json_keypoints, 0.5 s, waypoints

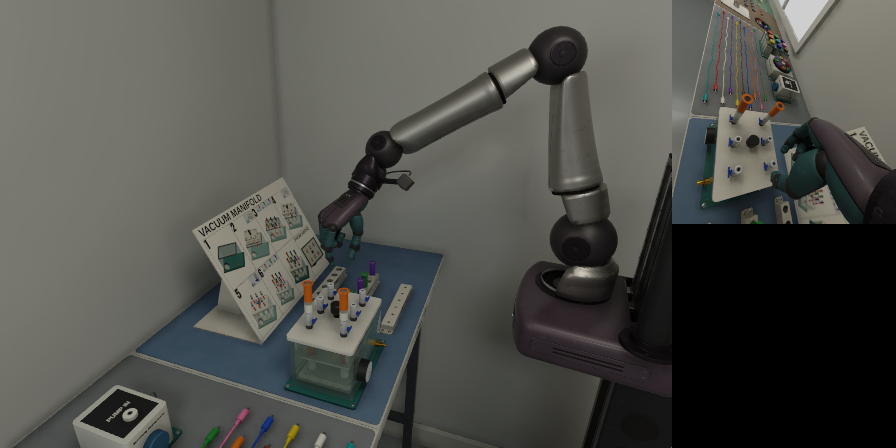R 489 199 228, 1 0 -100, 48 88 0, 17, tips 15 24 124, 15 70 125, 7 44 74, -10 41 65, -22 39 59. Base. Camera 112 912 643, 44 -81 -39, -88 -48 -1
{"arm": {"points": [488.6, 198.5, 347.8, 480.4, 182.3, 227.7, 498.2, 215.1, 227.9], "thumb": [14.7, 24.4, 123.9], "index": [15.1, 69.9, 125.3], "middle": [6.5, 43.6, 74.2], "ring": [-9.8, 40.7, 65.4], "little": [-21.5, 39.4, 59.2]}, "base": [0.0, 0.0, 0.000]}

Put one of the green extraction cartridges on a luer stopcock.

{"arm": {"points": [517.7, 105.5, 267.0, 508.3, 88.8, 147.1, 526.2, 121.7, 147.0], "thumb": [14.7, 24.5, 123.9], "index": [15.1, 70.0, 125.3], "middle": [6.5, 43.8, 73.6], "ring": [-9.8, 40.7, 65.3], "little": [-21.1, 39.5, 59.0]}, "base": [-0.1, 0.0, 0.000]}
